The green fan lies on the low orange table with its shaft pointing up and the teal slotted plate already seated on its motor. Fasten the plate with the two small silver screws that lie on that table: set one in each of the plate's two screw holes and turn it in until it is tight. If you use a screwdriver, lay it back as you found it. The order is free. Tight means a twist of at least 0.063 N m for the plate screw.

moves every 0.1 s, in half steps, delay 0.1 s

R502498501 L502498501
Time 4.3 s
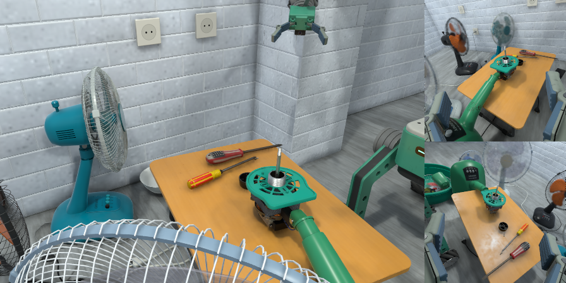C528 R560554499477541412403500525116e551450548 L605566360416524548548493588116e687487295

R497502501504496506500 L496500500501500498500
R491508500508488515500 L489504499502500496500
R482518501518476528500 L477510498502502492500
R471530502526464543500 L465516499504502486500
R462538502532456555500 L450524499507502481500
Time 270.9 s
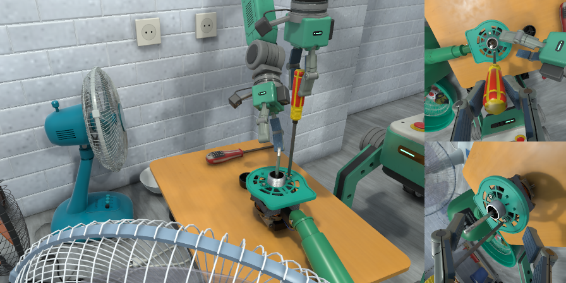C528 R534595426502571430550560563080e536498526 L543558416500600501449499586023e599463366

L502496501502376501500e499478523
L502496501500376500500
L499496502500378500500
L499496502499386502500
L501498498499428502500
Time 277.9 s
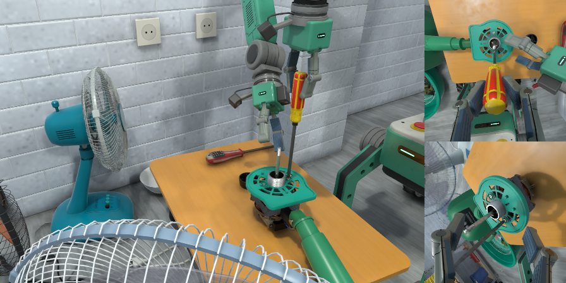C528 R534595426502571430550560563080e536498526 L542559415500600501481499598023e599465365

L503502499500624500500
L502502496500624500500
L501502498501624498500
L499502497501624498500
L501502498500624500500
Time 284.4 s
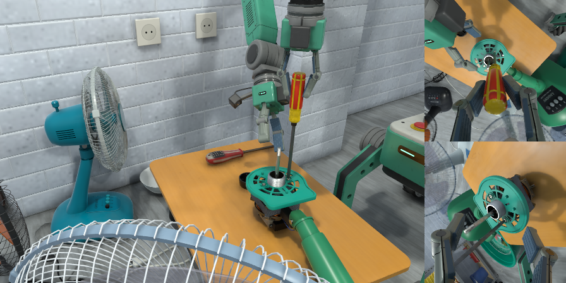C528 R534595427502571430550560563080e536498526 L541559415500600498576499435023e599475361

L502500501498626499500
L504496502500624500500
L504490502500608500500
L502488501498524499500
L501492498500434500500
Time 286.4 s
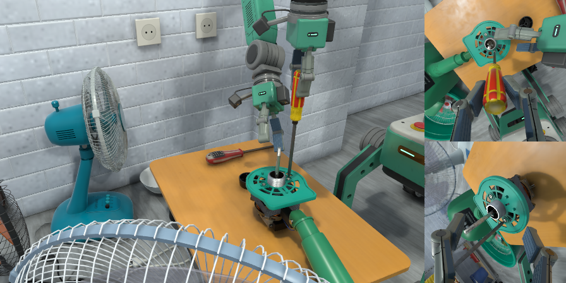C528 R534595427502571430550560563080e536498526 L543558415500600501459499591023e599464364

L501496503500376500500
L499496502500378500500
L501498503500378500500e498480530
L501496503499378502500
L499496502499386502500
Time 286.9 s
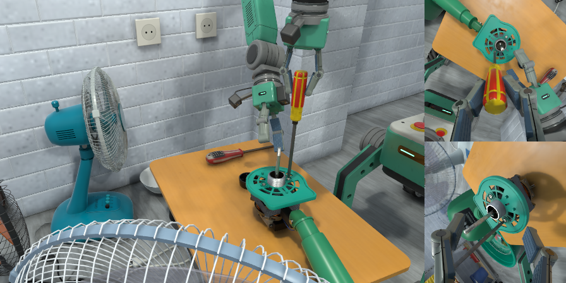C528 R534595426502571430550560563080e536498526 L542558416499600500401499514023e599458371

L500496500500426500500
hold
L503498499500496500500
hold
hold
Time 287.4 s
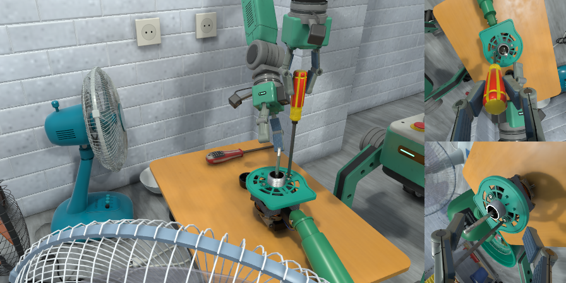C528 R534595427502571430550560563080e536498526 L542558416499600500402499481023e599456373

L503496499502500501500
L502496501
L500500500
L503504499500508500500
L503504497500546500500
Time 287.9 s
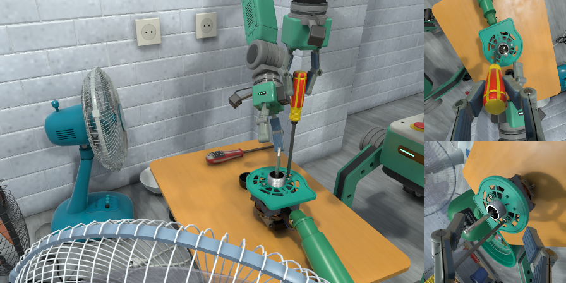C528 R534595426502571430550560563080e536498526 L542559416499600500401499483023e599457373

L504500500500586500500
L503502497500608500500
L503504497500612500500
L503504497501614498500
L503506497500614500500
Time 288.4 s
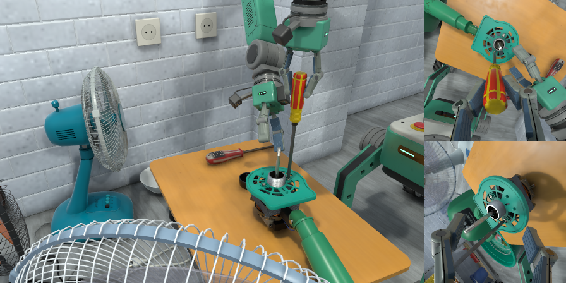C528 R534595427502571430550560563080e536498526 L542559416500600501426499567023e599463367

L503506497500614500500
L504506495501614498500
L502506494501614498500e498526495
L502506496501614498500
L502506496500616500500
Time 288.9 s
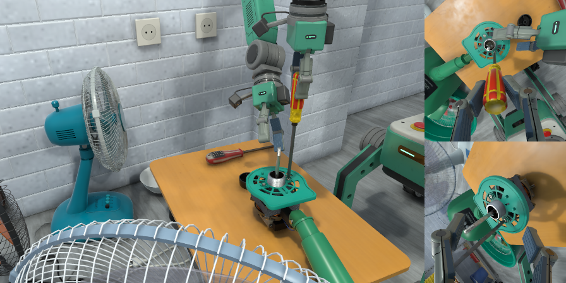C528 R534595427502571430550560563080e536498526 L542559415501600500528499596023e599468364

L503506497500616500500
L502506496500614500500
L501506498498614499500
L501506498498614499500
L500506500500616500500
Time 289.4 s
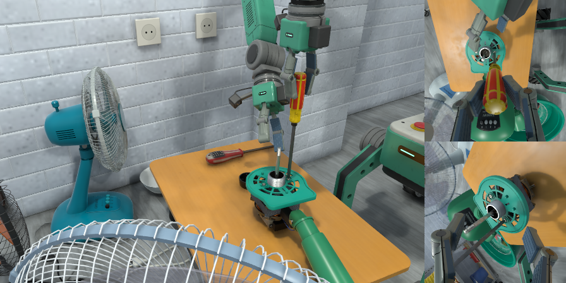C528 R534595427502571430550560563080e536498526 L542559415501600499594499535023e599472362

L500506500500614500500
L500506500500614500500
L502506501500616500500
L502506501500608500500
L502506501500570500500
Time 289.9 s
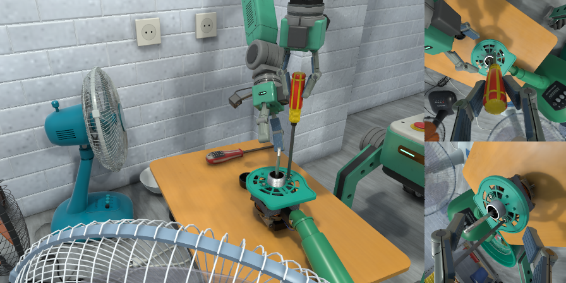C528 R534595426502571430550560563080e536498526 L541559415500600498576499435023e599475362

L503504499500530500500
L503498499
L503490499
L503488499
hold
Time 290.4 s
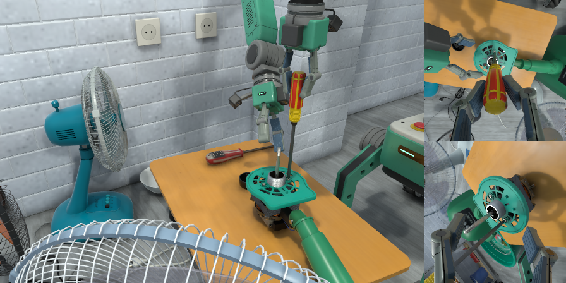C528 R534595426502571430550560563080e536498526 L541558415500600498572499430023e599474361

hold
hold
L503498499500452500500
L503498499500410500500
L501502498499420502500
L501504498499458502500
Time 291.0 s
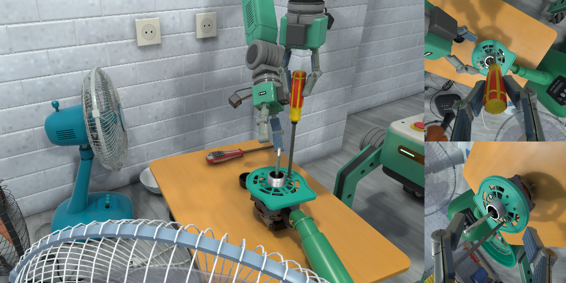C528 R534595426502571430550560563080e536498526 L542559415501600498593498464023e599474362

L502504501500494500500
L503502499500520500500
L503504499500544500500
L503506499500560500500
L502506501500574500500
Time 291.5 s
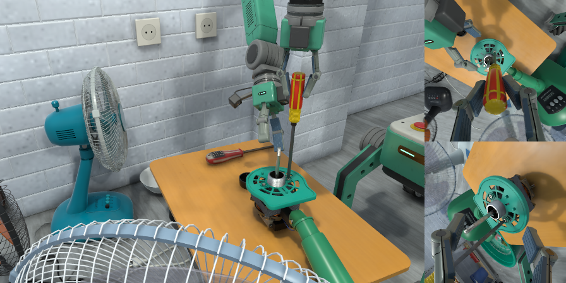C528 R534595427502571430550560563080e536498526 L541559415501600498589499454023e599475362

L502506501500582500500
L502506501500586500500
L504506500500586500500
L504506500500588500500
L503506499500588500500
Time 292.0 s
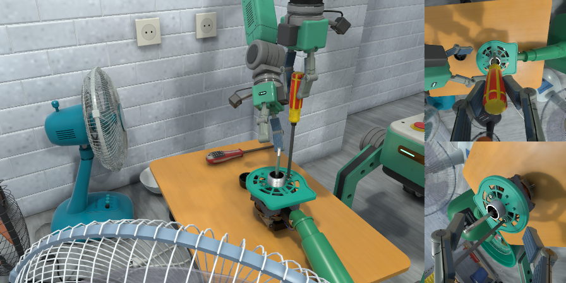C528 R534595427502571430550560563080e536498526 L541559415499600498536498407023e599476361

L502506501500586500500
L504506502500586500500
L504506500500588500500
L504506500500584500500
L504506500500554500500
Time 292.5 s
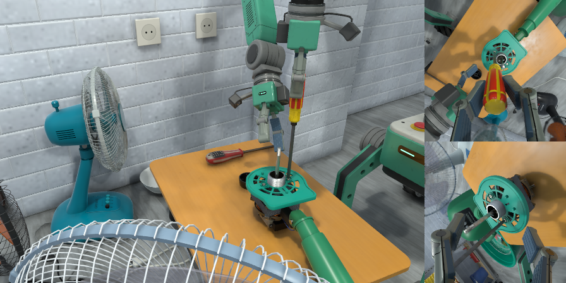C528 R534595427502571430550560563080e536498526 L541559416499600499462499408023e600477360

L504504500499522502500
L503498499
L503490499
L503488499
L502490501500502500500
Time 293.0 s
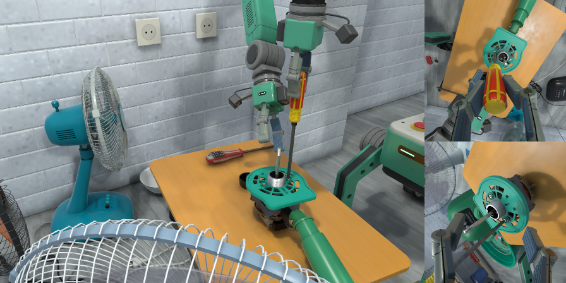C528 R534595426502571430550560563080e536498526 L542558416498600499447498415023e600477359

hold
hold
R503484499493492506500 L503486499
R502470496486482513500 L503476499
R501458492475466528500 L503466499
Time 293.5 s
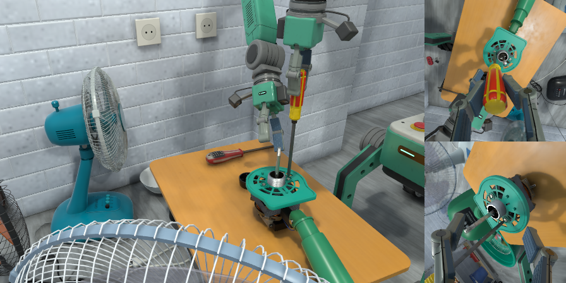C528 R534593426503569428546563563080e536497528 L542557416498600499447498415023e600475359

R502454490465454542500 L503462499
R501454492457450551500e512520529 L505454498506496500500
R503456493452450556468 L508450497515490500500e511476470
R505458493449452559500 L516466494531478498500e521500441
R507460499448454561500 L525492491550466495500e534536410
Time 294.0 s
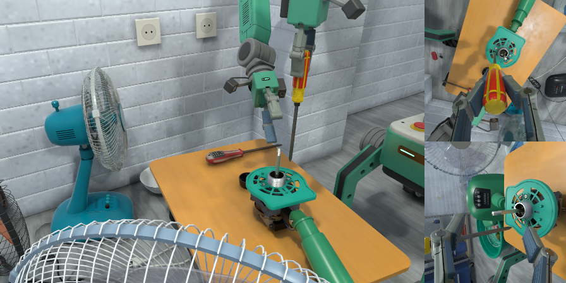C528 R534582424513543411489590542080e539503535 L543546415498600507451505413023e603470351

R510462502449454559500 L531522489560460491500
R513462505447454558500 L531536487562460487500
R519464512445454553500 L529546488558464486500
R524464519446452546500 L526548489553470483500
R532466522451454534500 L523544492544476484500
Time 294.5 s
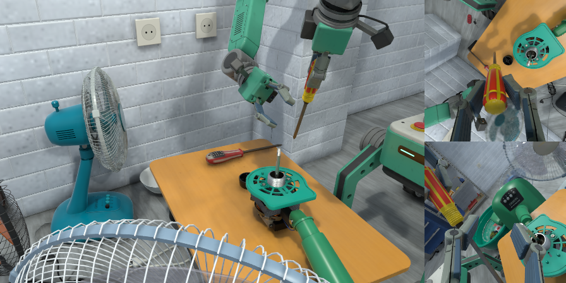C528 R537573426539511408438576483048e542510533 L550554413497584554485553417023e616492329

R535474519458460521500 L518534494536480487500
R534480506471472512500 L512522497526486489500
R529486493483484504500 L508516497517492492500
L505506498
R508496497498498499500
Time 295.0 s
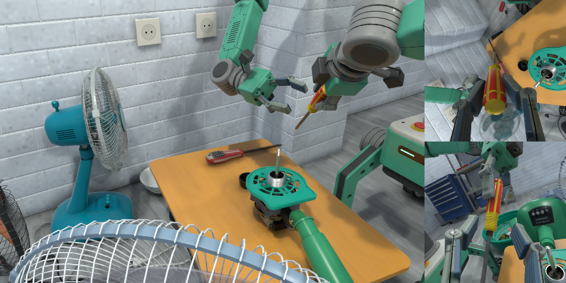C528 R545568428561494421437557447048e542514526 L553562412497568573502573432023e623505326

hold
hold
R514496482500500500496
R526494465498502499500e504514484
R531492459e505516483
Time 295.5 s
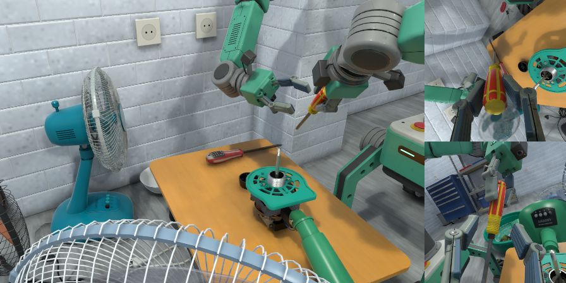C528 R547568426561493421438557447048e542515525 L553562412496568573502573432023e623504326

R527492466501500498500
R521492472
R516496478 L503498499502500501500
R509496489
hold
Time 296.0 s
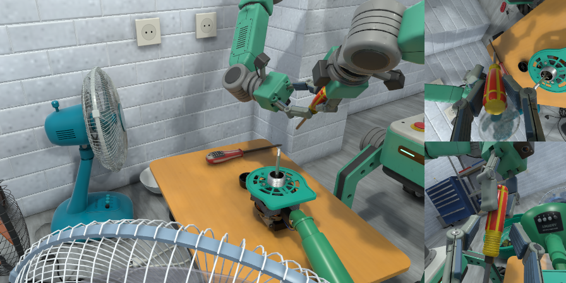C528 R552567418561492421438558447044e542517522 L553562411496568574502574432023e624505326

L502496501
R502498501499500502460
R503498499499500502460
R503496499500500500460
hold
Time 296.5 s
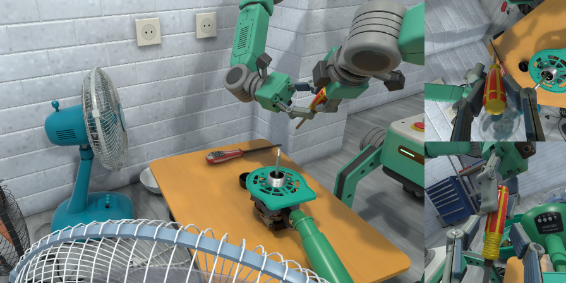C528 R552567418561492421438557447044e542517522 L553562412496567574502574433023e624505326

hold
R500498500500500500469
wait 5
L503496499500500500528
hold
hold
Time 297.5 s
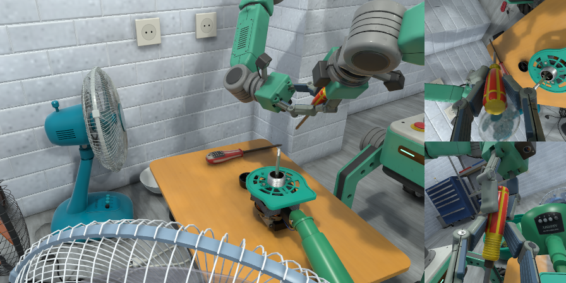C528 R552567418561492421438557446026e542517522 L553562412496568574502574432023e624505326

hold
hold
hold
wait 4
L502492494
R502496501 L504484486
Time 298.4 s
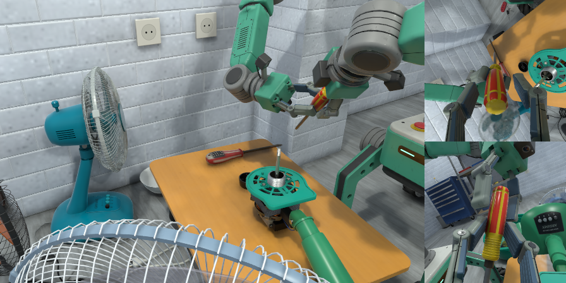C528 R552567418561492421438557447026e542517522 L553562411496568574502574432052e624504326

R502500505 L502472475
R502508512 L501464466
R497516518504504502500 L502452453
R490522524509508504500 L503444447
R467538536522520509500 L505438448
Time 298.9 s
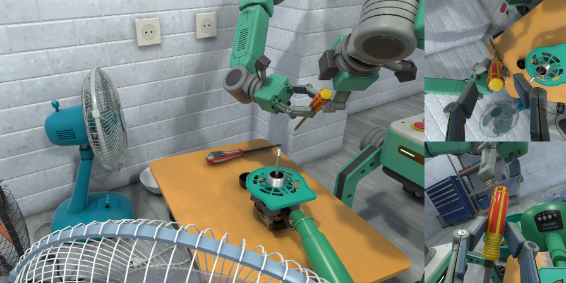C528 R551570421559494420437558449026e543517524 L553554402496568574502574432052e628499319

R443558548536532517500 L503440451
R425570555547544522500 L503444458
R416574555553552524500e504470567 L503450467
R411578556554556525500e507478555 L504460476
R412578554553556524500e507488535 L502466481
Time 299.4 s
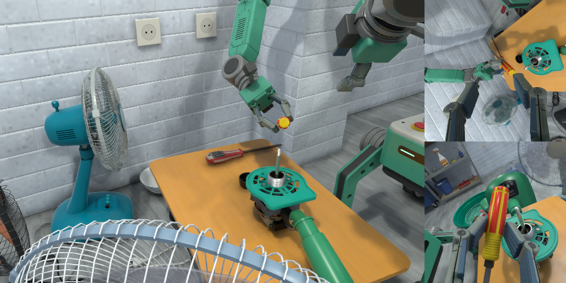C528 R534588434526534410417555498026e543510541 L554540391496568573502574432052e632492314

R413578552551556524500 L502474486
R414580550550556526500 L503480488
R414582548547556527500 L501488492
R420584546546556526500
R433580541538548523500e521564461
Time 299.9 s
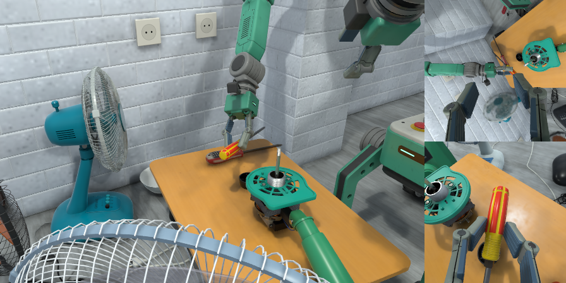C528 R508612449468572439425520563026e548517542 L554535388496568574502574432052e633490313

R448572530529538519500e517556451
R464556519519526512500e515546454
R482544512512516507500
R491530505507508505500
R498522499
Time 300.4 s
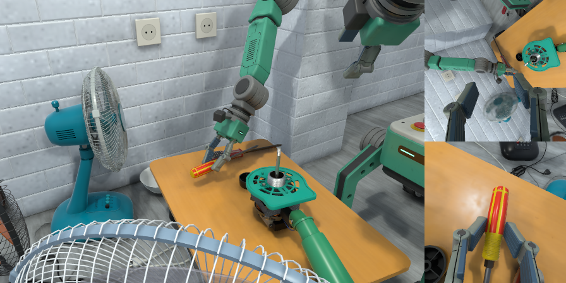C528 R500627454450577460439501579026e552528533 L554535388496568574502574432052e632490313

R500510500502502501500
hold
hold
hold
hold
R499496497
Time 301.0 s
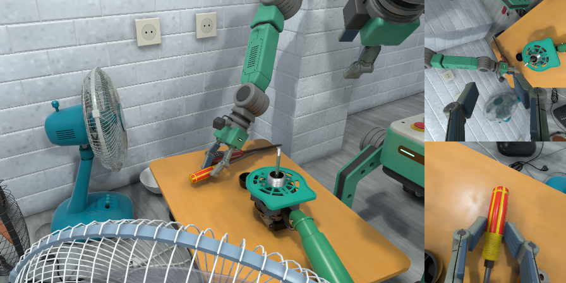C528 R499629454449577462440500580026e552529532 L554535388496568574502574432052e632490313

R499494497
hold
hold
hold
R500498500
R499502502
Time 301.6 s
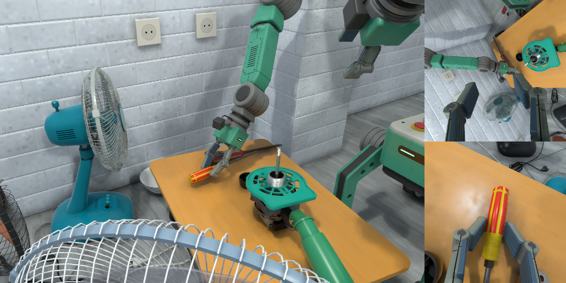C528 R499629454449577462440500580026e552529531 L554535388496568574502574432052e632490313

R502504501
R502504501
R501506503
R501506503
R502504501
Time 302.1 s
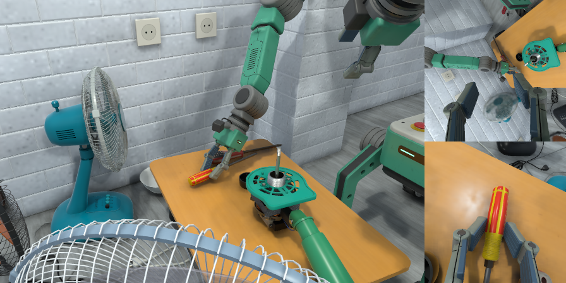C528 R499631454449577461440500580026e553530530 L554535388496568574502574432052e632490313

R502502501
R502502501
R502502501
R503500499
R503500499
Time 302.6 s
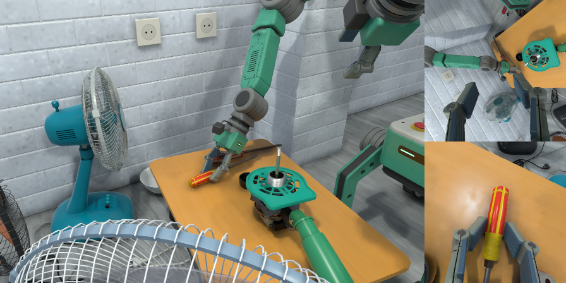C528 R499633454449577462440500580026e553531530 L554535388496568574502574432052e632490313

R503502499
hold
R500496500
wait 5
R502496501499500502517
hold
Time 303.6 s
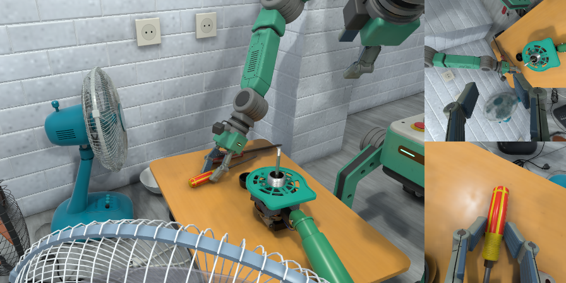C528 R499633454449577461440500580026e554532530 L554535388496568574502574432052e632490313

hold
hold
hold
hold
R503494499
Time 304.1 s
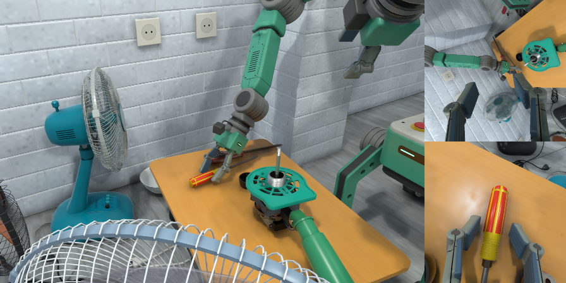C528 R499633455448576461440500580044e554532530 L554535388496568574502574432052e632490313

R511482505
R519466510500500500508
R525446508
R527430498500498500517
R530418491
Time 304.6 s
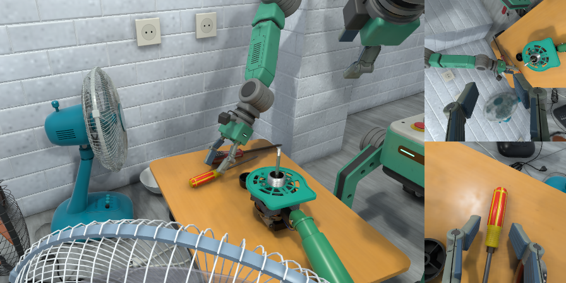C528 R504623456448576461440500580044e552526538 L554535388496568574502574432052e632490313

R530410486500500500526
R530408485
R530414485
R519446491
R506478496
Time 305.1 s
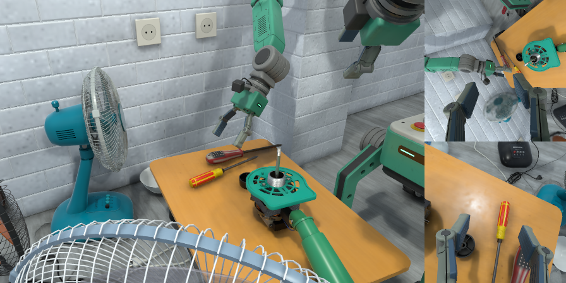C528 R511602452448576461440500580070e548516545 L554535388496568574502574432052e632490313

hold
hold
hold
hold
hold
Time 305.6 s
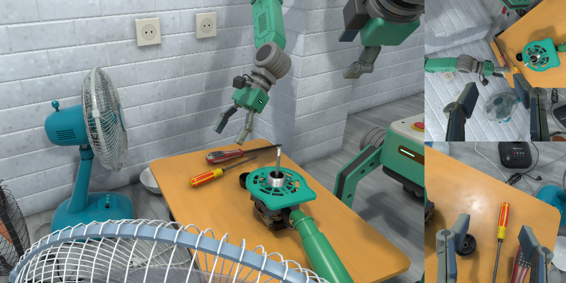C528 R511602452448576461440500580070e548516545 L554535388496568574502574432052e632490313

hold
hold
hold
hold
hold
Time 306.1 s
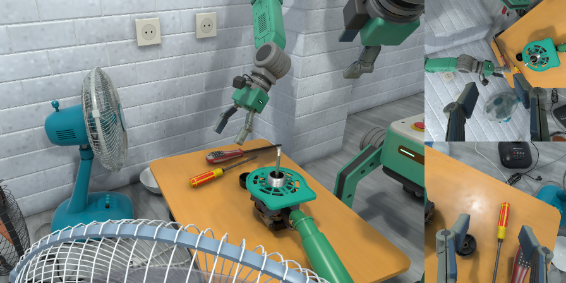C528 R511602452448576461440500580070e548516545 L554535388496568574502574432052e632490313

done
